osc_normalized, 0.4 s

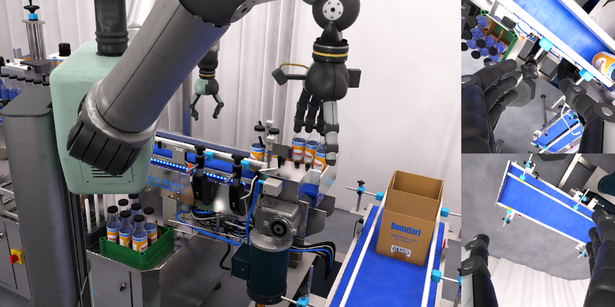R 446 -190 839, 0 0 -100, 0 100 0, 126, tips 0 -75 145, 23 74 147, 0 74 147, -23 74 147. L 276 697 580, -2 5 -100, 100 -1 -2, 54, tips 0 37 145, 23 -34 147, 0 -35 146, -23 -34 147. Base. Camera 201 -945 1146, 10 91 -40, 100 -9 4

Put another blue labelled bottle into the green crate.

[0.000, 0.000, 0.000, 0.000, 0.000, 0.000, -1.00, 0.000, 0.000, 0.000, 0.000, 0.000, 0.000, 0.000, 0.000, 0.000, 0.000, 0.000, 0.000, 0.587, -0.056, -0.018, -0.009, 0.001, 0.174, 0.15, 0.000, 0.000, 0.000, 0.000, 0.000, 0.000, 0.000, 0.000, 0.000, 0.000, 0.000, 0.000, 0.000, 0.000, 0.000]
